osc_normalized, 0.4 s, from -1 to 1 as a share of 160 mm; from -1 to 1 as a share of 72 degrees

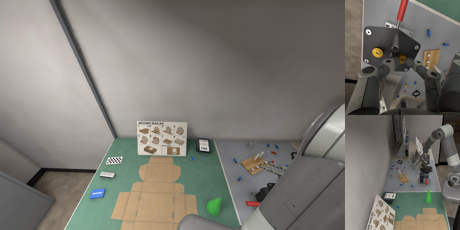R 406 -306 244, 9 -1 -100, 86 51 7, 11, tips 0 -19 176, 30 123 159, 0 16 177, -30 122 159. Base. Camera 22 182 903, 75 22 -62, 28 -96 0

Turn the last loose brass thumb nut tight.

[-0.005, -0.013, 0.005, 0.129, 0.006, -0.663, 0.83, 0.000, 0.000, 0.000, 0.000, 0.003, -0.008, 0.000, 0.000, 0.007, 0.000, 0.000, 0.000, 0.000, 0.000, 0.000]
